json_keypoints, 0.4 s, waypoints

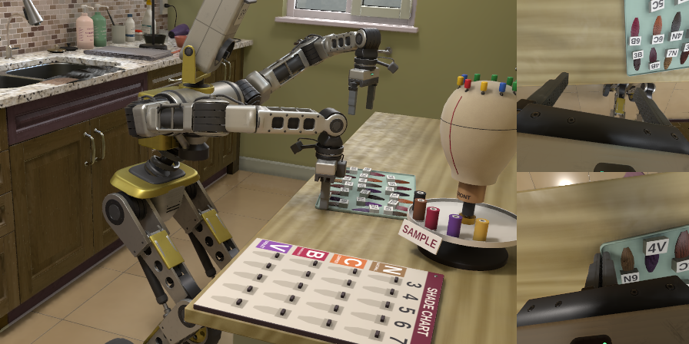R 532 -78 18, 0 0 -100, -38 92 0, 2. L 406 344 180, 0 0 -100, 0 -100 0, 110. Base. Camera 1226 -1395 568, -54 79 -31, 82 58 5
{"right": {"points": [531.8, -78.3, 138.3, 536.0, -88.6, 18.3, 527.5, -68.1, 18.3]}, "left": {"points": [405.5, 343.6, 299.9, 405.6, 278.5, 179.9, 405.5, 408.5, 179.9]}, "base": [0.0, 0.0, 0.000]}

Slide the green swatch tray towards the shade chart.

{"right": {"points": [522.6, -198.7, 138.3, 525.5, -208.0, 18.2, 519.6, -188.8, 18.3]}, "left": {"points": [405.5, 343.3, 300.0, 405.6, 278.4, 179.9, 405.5, 408.4, 180.0]}, "base": [-0.2, 0.0, 0.000]}
